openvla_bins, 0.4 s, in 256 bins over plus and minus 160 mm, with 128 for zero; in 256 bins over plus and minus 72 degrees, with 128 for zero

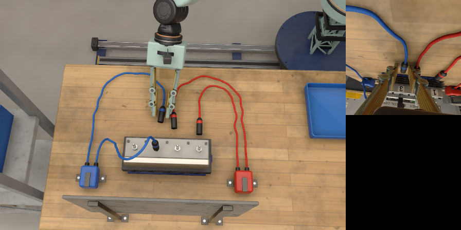R -39 -20 1245, -10 91 41, 99 14 -6, 34. Camera 1184, -1 -36 -93

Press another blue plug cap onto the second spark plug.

128 129 129 128 128 128 35
